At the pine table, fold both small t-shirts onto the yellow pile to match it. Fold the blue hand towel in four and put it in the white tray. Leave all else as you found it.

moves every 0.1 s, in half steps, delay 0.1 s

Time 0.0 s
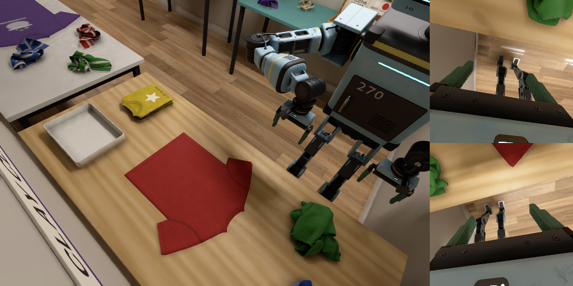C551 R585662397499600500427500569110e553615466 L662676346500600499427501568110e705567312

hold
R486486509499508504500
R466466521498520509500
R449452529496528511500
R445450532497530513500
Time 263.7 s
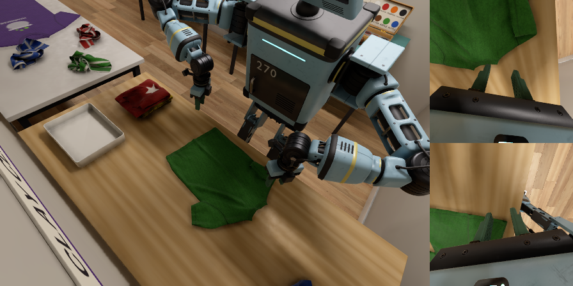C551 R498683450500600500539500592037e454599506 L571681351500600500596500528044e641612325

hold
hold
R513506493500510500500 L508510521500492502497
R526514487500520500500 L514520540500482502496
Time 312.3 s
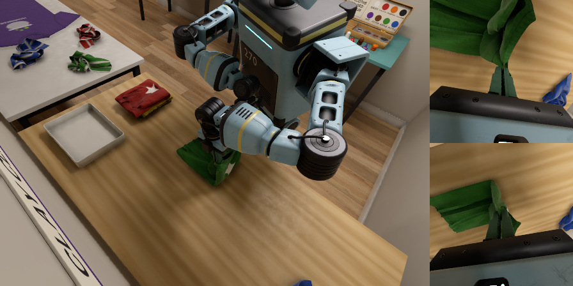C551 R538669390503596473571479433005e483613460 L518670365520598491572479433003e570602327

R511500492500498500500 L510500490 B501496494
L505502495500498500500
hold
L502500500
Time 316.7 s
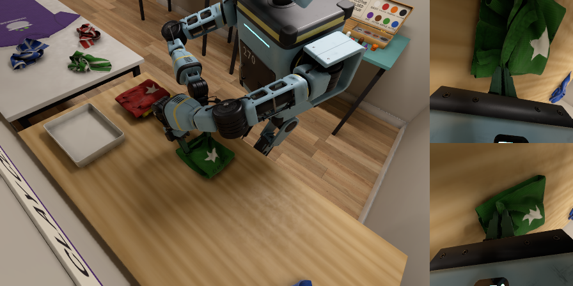C551 R508702421525584452562448441005e464634514 L487703397542585470563448442003e522624375

R486508513 L484510511
R491506508 L491506508
hold
R500500500
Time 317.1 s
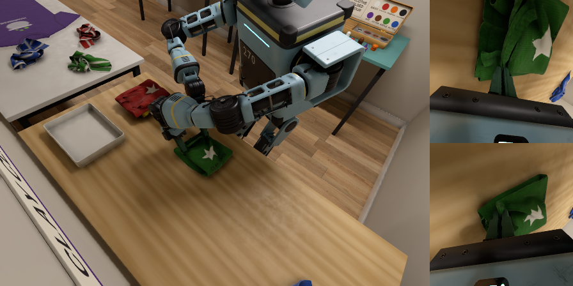C551 R506703423526584452562447442005e464633517 L484704398543585469562447442003e521626379

hold
L498500500
hold
hold
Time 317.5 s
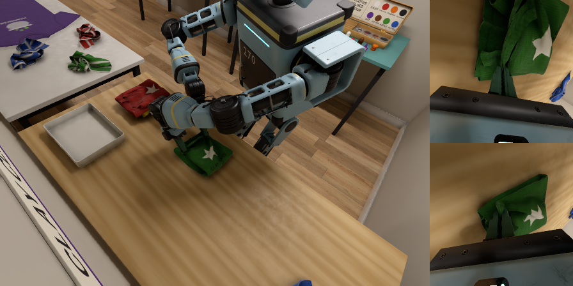C551 R506703423526584452562447442005e464633517 L484704398543585469562447442003e521625379

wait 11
R498500502500500500510 L498500502500500500509
R497500505500500500519 L495500503500500500521
R495500505 L495500505
R495500507 L495500505500500500504
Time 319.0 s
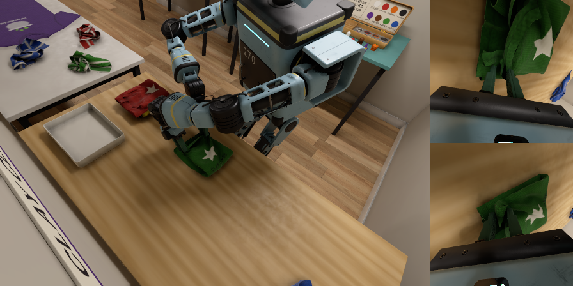C551 R505703424526584452562447442024e464633518 L483704399543585469562447442024e520626380

R492500510 L491500508
R490498510500500500504 L488500511
R488498511 L486500513
R486498513 L486500511500500500504
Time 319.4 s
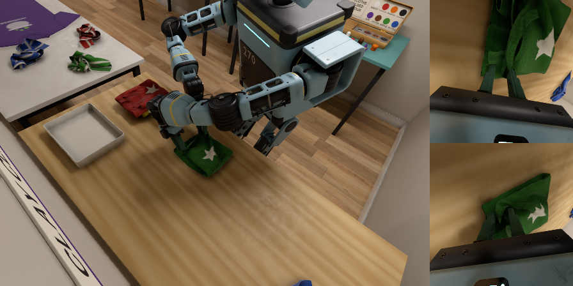C551 R503703426526584452562447442028e463632520 L481704401543585469562447442026e519626384

R486498513 L484500511
R486498513 L484498513
R485498515 L483496516
R481496518502500502503e493482514 L479494519503500504500
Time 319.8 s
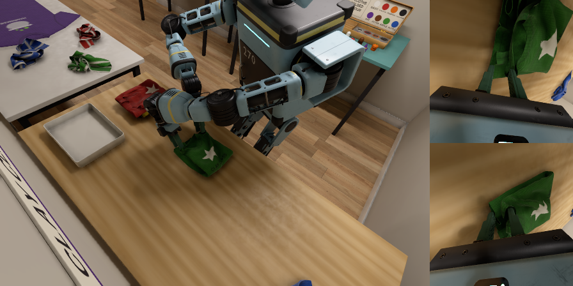C551 R500703429526584452562447441028e463631524 L478703404543585469562447442030e518627390

R480494520503500504500 L478494521
R480490520505500505506 L479492517505500505507
R489474518511500512500 L482476510511500512500
R499456515519498521507 L485454497519500521513e506458419
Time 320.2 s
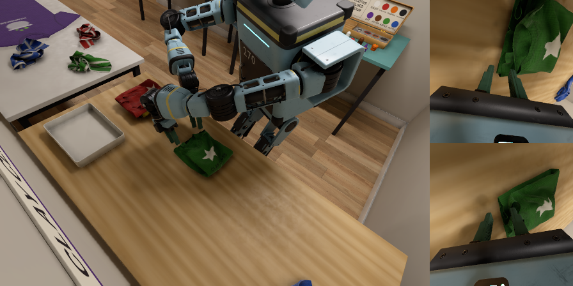C551 R496698434520588457565456439043e461626526 L473699408537589474565455439043e517625391

R502446512523498524500 L488442490523500524500e515450403
R502450512521500522500 L490446492521500522500
R500470508513500514500 L493468497513500514500
R499488504505500505500 L496488501505500505500
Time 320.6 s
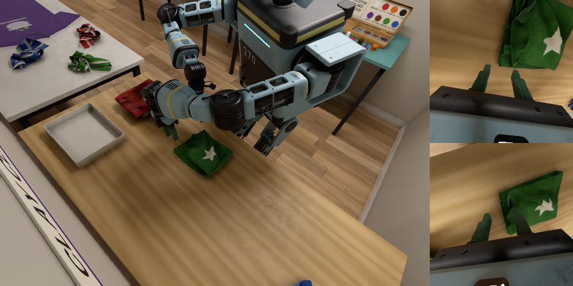C551 R497690435508594468570472435044e459618519 L471690406525596485570472435044e520617375

hold
R500500500
hold
hold
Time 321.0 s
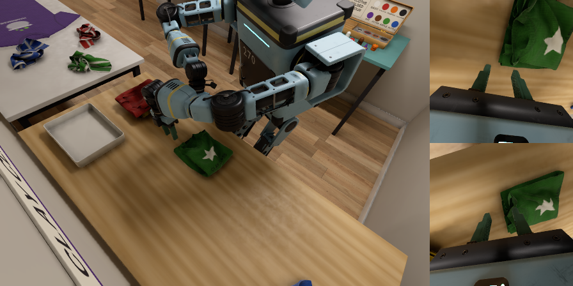C551 R497690436508595469570472434044e459618519 L471690406525596486570472434044e520617374

R502500500
L500502500
R502502498
hold
R500500500
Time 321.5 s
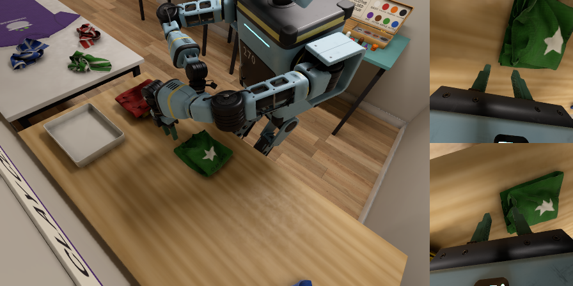C551 R497690435508595469570472434044e459619519 L471690406525596486570472434044e520617374

hold
R502500498500492502500 L504500497500492500500
R507502494503480505500 L507500493498480502500
R510502490504472507500e498484468 L510502490499472504500
R512502489504468507500 L512502489499468504500
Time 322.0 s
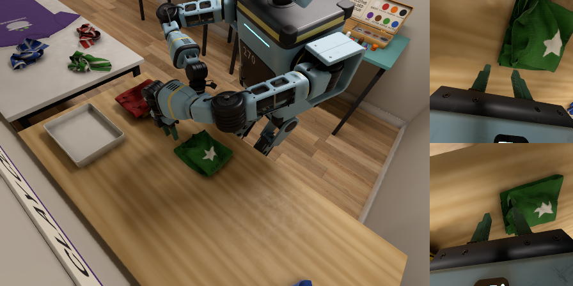C551 R498690435508595471577475441044e458617515 L472690405525596488576473441044e522617371

R512502489504468507500 L513502491499468504503
R511502492504468509500 L511500492499468504500
R511502492504468509500 L511502492499468504500
R510502490504468507500 L510502490499468504500
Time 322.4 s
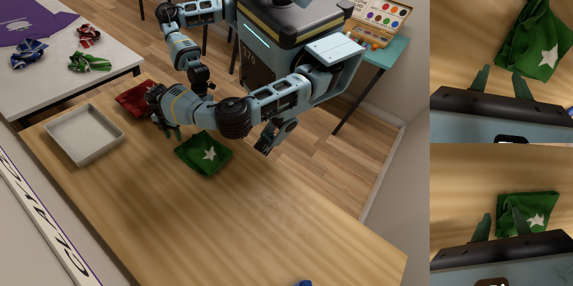C551 R501691432509597476591483463044e459614508 L475691403523597493590476464047e525618366

R510502490504468507500 L510502490497468505500e512496479
R510502490504468507500 L510502490497468505500
R510502490504468507500 L511502492499468504500
R508502490504468507500e506484468 L512504489499468504500
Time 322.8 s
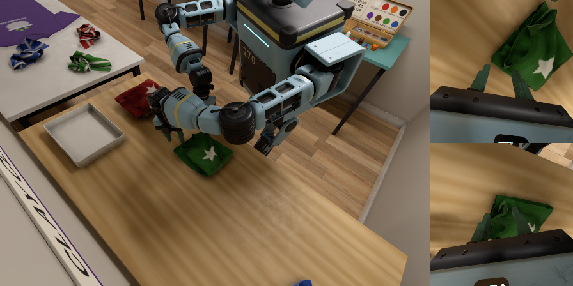C551 R503691430509598480598488483044e460612502 L477691401521598496596479484047e528618361

R510502490504468507500 L510502490499468504500
R510502490504468507500 L508500490499468504500
R511502492504468507500 L510502490498468502503
R508500490504468509500 L510500490499468504500
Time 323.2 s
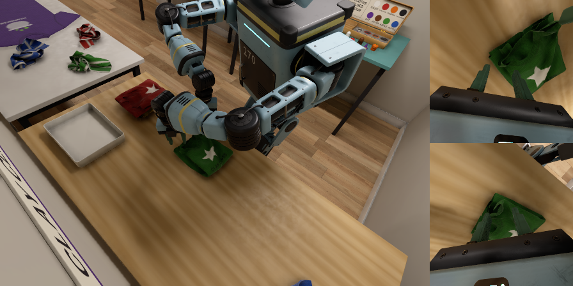C551 R505692428507599485600494507044e461610495 L479692399518598500598482508047e531619357

R508502490504468509500 L510502490499468504500
R510504490504468507500 L511502492499470504500
R510504490504468507500 L510502490499470504500
R508502490504468507500 L510502490499468504500e514496481
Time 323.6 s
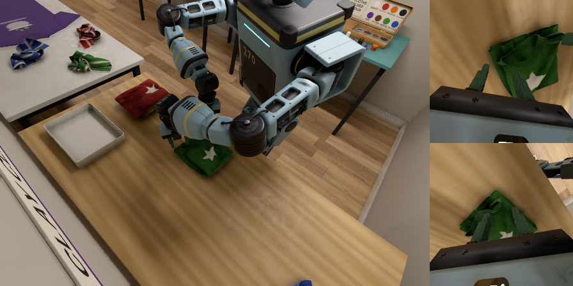C551 R507692426504599489595499530044e463608489 L481692397514599503594485531050e536619352

R508500490504468507500e512486469 L510502490498468502500
R510500490504468507500 L508502490497468505500
R510502490502468508500 L510502488497468505500
R510504490504468507500 L510502490499468504500
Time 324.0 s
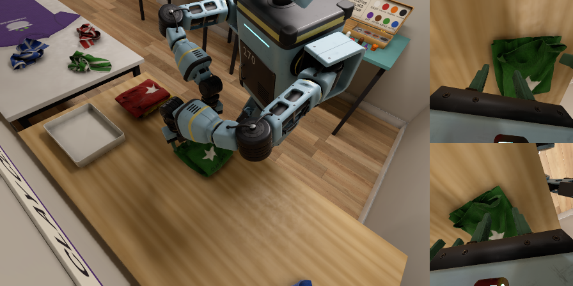C551 R509692424500600493585504552044e466606483 L483692395510599504584489553050e539619348

R508502488504468507503 L510502490499468504503
R508500488504468507500 L510502490499470504500
R507500493502476508500 L506500491498476502500
R503500495501488504500 L503500495
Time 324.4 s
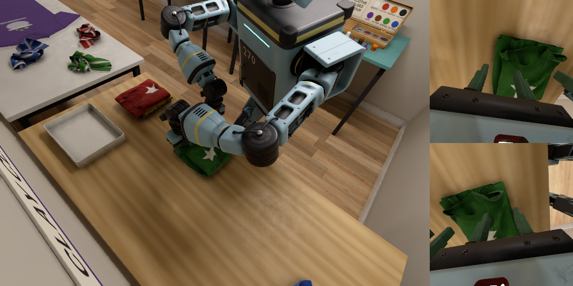C551 R511693421496600495570507571047e469605477 L485693392505600505570493571053e543620345

hold
hold
hold
hold
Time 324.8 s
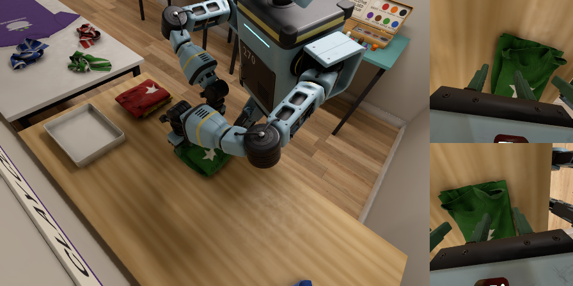C551 R511693421495600495568507573047e469605477 L485693392505600505568493573053e543620345

hold
hold
hold
R498500502 L498498500
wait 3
R502518500 L502518502
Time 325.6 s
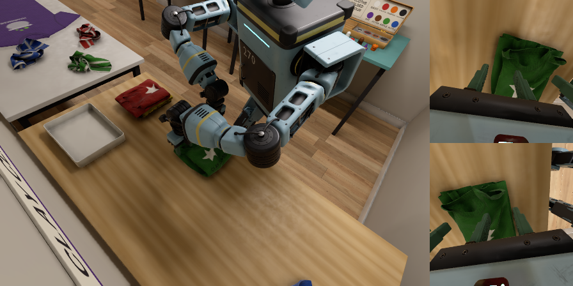C551 R511693421495600495568507573047e469605477 L485693392505600505568493573053e543620345

R502534500500500500497 L507538505500500500497
R502542500 L509548504
R502538498 L507540503
R504524499 L502526502
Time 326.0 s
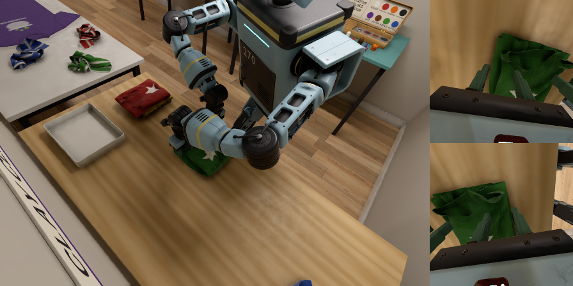C551 R511701421495600495568507573044e470610476 L487701393505600505568493573050e543624346

hold
R500500500
hold
R498502500
R498506500 L500506500
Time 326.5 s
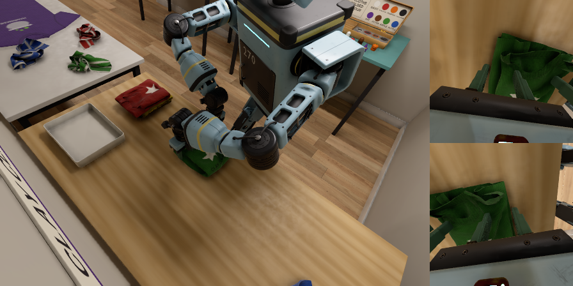C551 R511702421495600495568507573044e470611476 L487702393505600505568493573050e543625347

R500512500 L500512500
R502516500 L500516500
R500516500 L500516500
R500516500 L500516500e498502502
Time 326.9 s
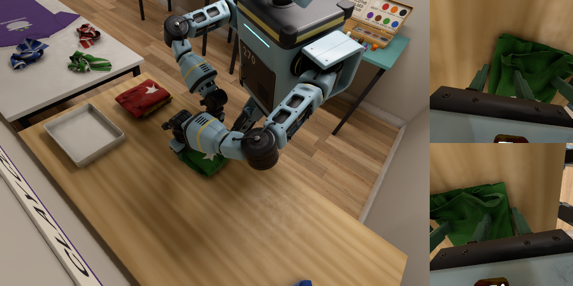C551 R511705421495600495568507573044e471613476 L487705393505600505568493573050e543626347

R500516500e505504495 L500516500e498502502
R500516500 L500516500e498504502
R500514500 L500516500
L500510500
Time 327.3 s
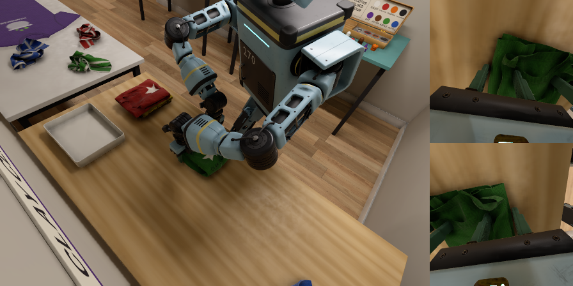C551 R511708421495600495568507573044e472615475 L487709393505600505568493573050e543627348

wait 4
R500502500
hold
R500502500500500500495 L500504500500498500494
R498504498498500502500 L502504502502498500500
R497504496496500503491 L505502503504500497488
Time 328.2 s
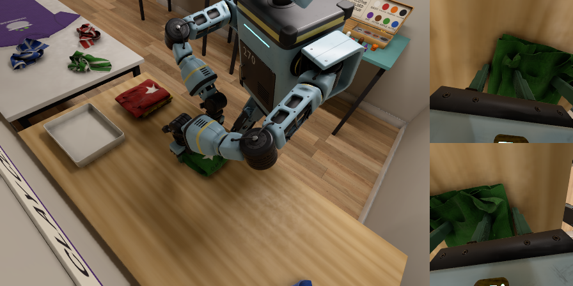C551 R511708421495600494568508573039e472615475 L487709393506600506568492573045e543627348

R497502496496500503500 L504502501504500497500
R498502498496500503490 L502504502504500497490
R498502498496500503500 L503504504504500497490
R498504498496500503497 L505502503503500495495
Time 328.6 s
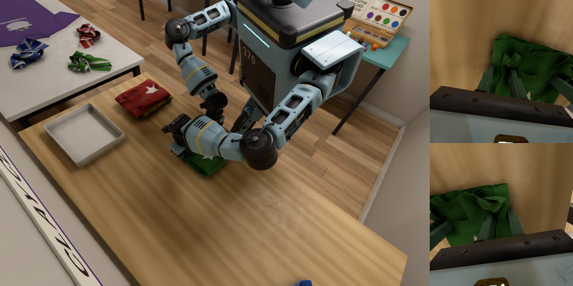C551 R510708420492599491568512572025e472614475 L488709394508599509568488572029e543628348

R495504497497500505500 L505502503503500495500
R495504497497500505494 L502504502504500497492
R495502497496500503500 L505504503504500497500
R498504498496500503494 L505504503504500497494
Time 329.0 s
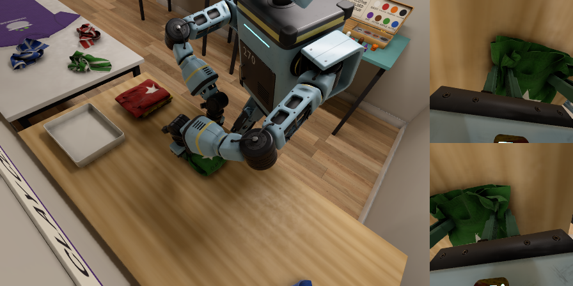C551 R510708419489599488568516572017e472614475 L488709395511599512568484572017e543628349

R495504497496500503500 L505504503503500495500
R497504496497500505494 L505504503503500495494
R498504498497500505494 L505504503504500497494
R498504498 L502504502504500497500
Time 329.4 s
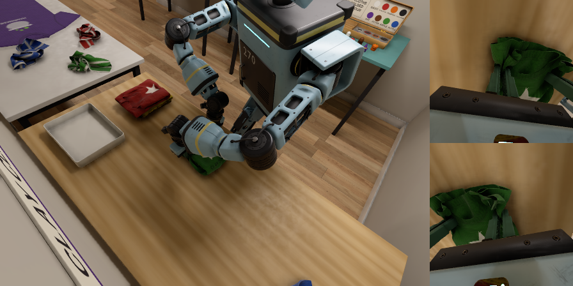C551 R509708419486598485567520571007e472614475 L489709396514598514567480572008e543629349

hold
hold
hold
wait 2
R500488500 L504490497
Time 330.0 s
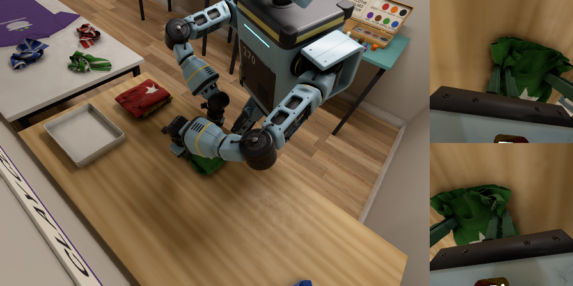C551 R509708419486598485567521571006e472614475 L489709396514598515567479571008e543629349

R502474498 L504476497
R502466498 L503466495
R504464499 L504462497
R500452500500498500500 L502450498500498500500
